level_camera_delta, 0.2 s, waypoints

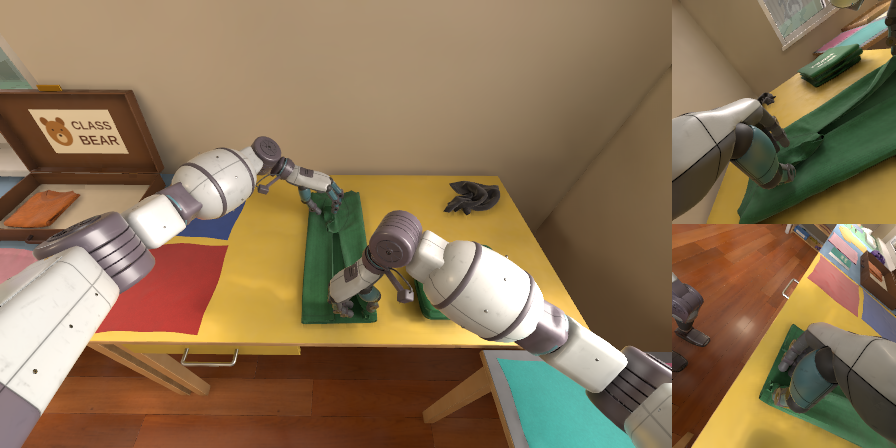R 57 647 307, 26 97 0, -97 26 1, 32, tips 21 31 153, 30 84 154, 6 84 154. L -34 635 639, 27 96 0, -96 27 0, 33, tips 21 -31 153, 30 -84 155, 6 -85 155. Base. Head 0 48. Camera 1423, 0 74 67, 100 0 0

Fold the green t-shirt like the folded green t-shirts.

R497498500500500500501t501499500i500500500m500500500 L497498500500500500499t500500500i500500500m500500500 B500500500 E501500
